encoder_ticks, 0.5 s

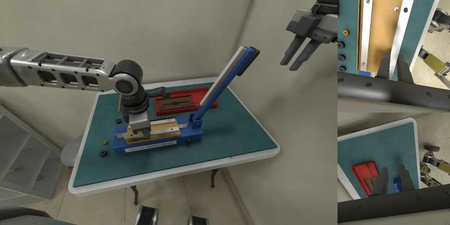R joints 120 38 -112 68 -68 96 -84, 532 -284 323, 0 0 -100, -94 -34 0, 24. L joints 93 45 -101 124 87 -77 9, 352 125 138, 2 -8 -100, -94 -34 0, 15. Torso joints 365. Base. Head 9 47. Camera 119 13 498, 67 11 -73, 16 -99 0
3410,2484,773,2816,1276,3143,1091,24,3110,2556,904,3462,3036,1169,2153,15,365,0,0,2048,2152,2581

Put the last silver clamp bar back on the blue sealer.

3409,2484,773,2816,1277,3143,1091,24,3092,2547,898,3425,3020,1181,2129,12,365,0,0,2048,2151,2580
